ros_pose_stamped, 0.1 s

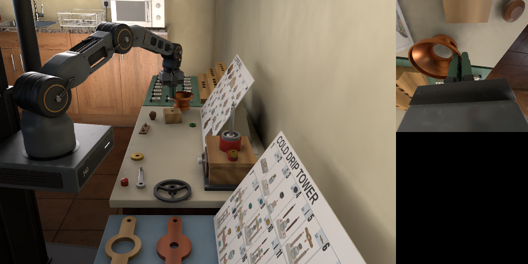R 319 560 88, 0 0 -100, -88 -47 0, 5. Base. Camera 574 -840 547, -9 91 -41, 99 11 3
pose: {position: {x: 0.3187, y: 0.5604, z: 0.0880}, orientation: {x: -0.857, y: 0.516, z: -0.001, w: 0.001}}
gripper: {position: 0.0047}
base: {forward: 0.0000, left: 0.0000, turn_left: 0.000}

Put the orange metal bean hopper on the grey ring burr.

pose: {position: {x: 0.3291, y: 0.5392, z: 0.1368}, orientation: {x: -0.857, y: 0.516, z: -0.001, w: 0.002}}
gripper: {position: 0.0000}
